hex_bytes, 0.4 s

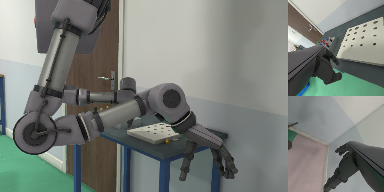R 164 342 775, 5 98 -18, 96 1 29, 96, tips 15 -12 123, 26 105 124, 5 106 125, -16 106 122, -40 102 103. L -58 415 1510, -5 100 4, -1 4 -100, 13, tips 15 -27 124, 22 -66 126, 5 -44 74, -11 -40 65, -27 -38 59. Base. Camera 500, 1 18 98, 100 -3 0

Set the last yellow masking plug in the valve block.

800800800800800800000800800800800800800800800800800800800800800800AFB84E8639A5597CCBDD1800800800800800800800800800800800800800800800800800800
